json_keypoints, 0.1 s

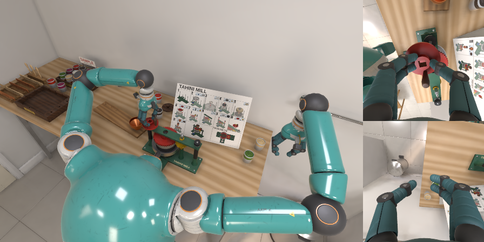R 400 -450 312, 0 -1 -100, -15 99 -1, 27, tips 0 -23 146, 12 21 146, -12 22 147. L 358 132 243, 1 0 -100, 97 -24 1, 23, tips 0 20 145, 12 -19 146, -12 -21 146. Base. Camera -187 -289 926, 64 30 -71, 45 -89 3
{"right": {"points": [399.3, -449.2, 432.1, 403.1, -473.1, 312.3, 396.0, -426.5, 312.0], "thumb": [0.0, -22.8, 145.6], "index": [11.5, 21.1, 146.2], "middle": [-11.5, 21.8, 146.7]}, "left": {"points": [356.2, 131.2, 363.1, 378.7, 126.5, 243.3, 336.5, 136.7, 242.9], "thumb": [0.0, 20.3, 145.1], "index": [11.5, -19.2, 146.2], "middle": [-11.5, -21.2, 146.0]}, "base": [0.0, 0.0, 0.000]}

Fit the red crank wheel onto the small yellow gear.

{"right": {"points": [399.1, -449.5, 432.3, 403.0, -473.4, 312.4, 395.9, -426.7, 312.2], "thumb": [0.0, -23.2, 145.5], "index": [11.5, 21.3, 146.2], "middle": [-11.5, 21.7, 146.7]}, "left": {"points": [364.6, 74.5, 368.1, 380.0, 71.7, 248.3, 352.0, 78.2, 247.9], "thumb": [0.0, 8.4, 141.1], "index": [11.5, -9.6, 143.4], "middle": [-11.5, -11.5, 143.1]}, "base": [0.0, 0.2, 0.000]}
